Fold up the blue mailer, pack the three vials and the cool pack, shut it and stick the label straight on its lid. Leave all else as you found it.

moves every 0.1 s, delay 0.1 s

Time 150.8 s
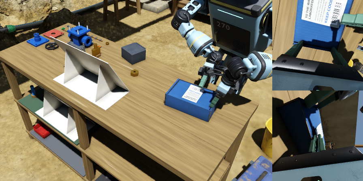C539 R582706520453525416488403478004e565661622 L597708496478597512551501586096e681662516

hold
hold
R499503499
R500502501501500500505
R505499510e496494503
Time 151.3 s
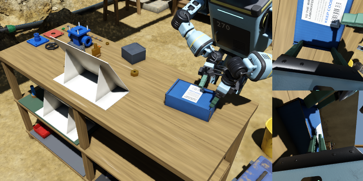C539 R582705519453525416488403478011e566661622 L597708496478597513551501586096e681662516

R509497517502499499500e492490505
R503487509506495497500e486479509
R494479497510492495500
R492483493508494496500
R497494496
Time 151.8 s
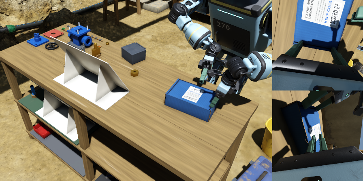C539 R582698523460535415486406468012e560653625 L597708496478597513551501586096e681662516

R500501498501499500500
hold
R496501496501499500496
R486504480505496498500
R475508463510492496496 L500515499
